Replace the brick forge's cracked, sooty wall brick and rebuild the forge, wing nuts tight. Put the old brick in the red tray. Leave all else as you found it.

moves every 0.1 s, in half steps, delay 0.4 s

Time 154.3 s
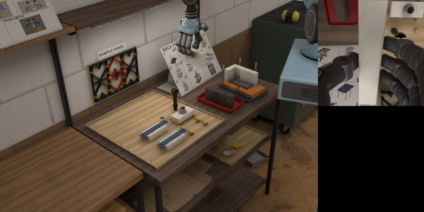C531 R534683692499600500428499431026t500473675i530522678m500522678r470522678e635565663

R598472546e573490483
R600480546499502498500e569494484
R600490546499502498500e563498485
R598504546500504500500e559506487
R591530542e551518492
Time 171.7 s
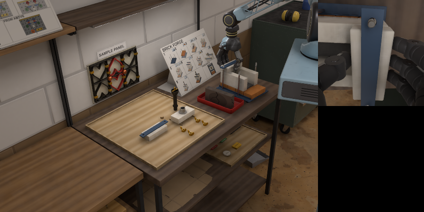C531 R588731737500600500435500576055t500460675i530537678m500537678r470537678e659601668

Rt500492500
Rt500496500
hold
R500490500
R499474498
R498456497e513474495
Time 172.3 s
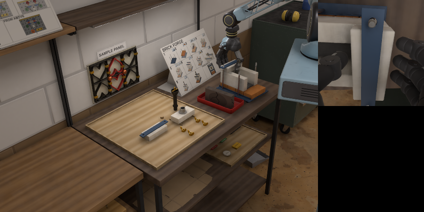C531 R588731737500600500435500576073t500450676i530547678m500547678r470547678e659601668

R496444493e515468494
R483446482
R460462458
R439482438e481468499
R429496428500498500500e471476502
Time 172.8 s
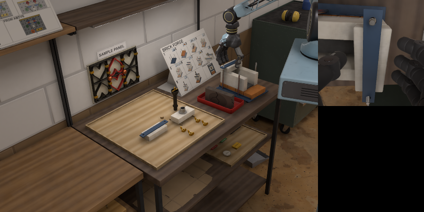C531 R588724737500600500435500576075t500449676i530548678m500548678r470548678e660598667

R424502424e465480504
R426504423e464486505
R426506423498498501500e459490505
R426504423e456490504
R424504424500496500500e452492504
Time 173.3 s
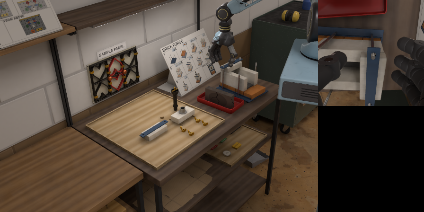C531 R574717723500600501434500575075t500449676i530548678m500548678r470548678e657588667

R424506424e447494505
R425506421e445496504
R425506421498498501500e444498502
R426504423e443498501
R426504423e437500499
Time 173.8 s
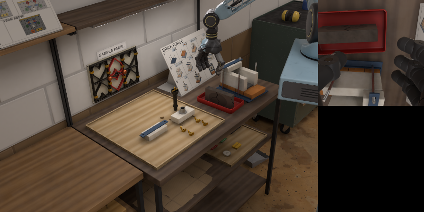C531 R554719702500600501433500574075t500449676i530548678m500548678r470548678e645584668

R426504423500498500500e435502498
R426506423e434504497
R426506423498498501500e430504494
R425506421e429508492
R425504421500498500500e428512491
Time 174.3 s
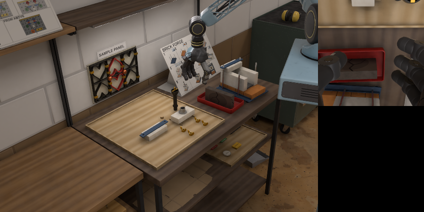C531 R532720678500600500432500573075t500449676i530548678m500548678r470548678e625583668

R426506423500498500500e426512487
R426506423500498500500e424510484
R426504423500498500500e425508481
R426504423e424514479
R426508423498498501500e424518476
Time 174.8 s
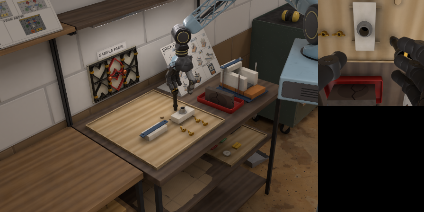C531 R513722659500600500431500572075t500449676i530548678m500548678r470548678e609585666

R426514423e422522473
R427522424501498502500e423526470
R430534430501498502500e425538469
R438552436e426548467
R453566451500498500500e439552470
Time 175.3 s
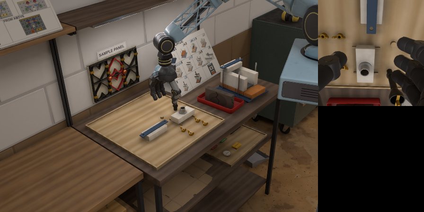C531 R493724638501600500429501571075t500449676i530548678m500548678r470548678e588588660

R471574470e458556478
R486568487e480550489
R498552497
R502530499
R500510500
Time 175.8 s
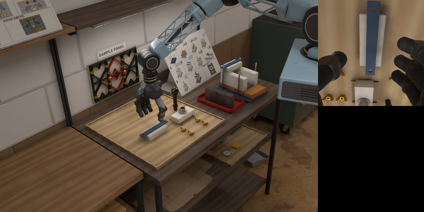C531 R477737621501600500428501570075t500449676i530548678m500548678r470548678e568600652

R500502500
hold
hold
R500512500
R500526500
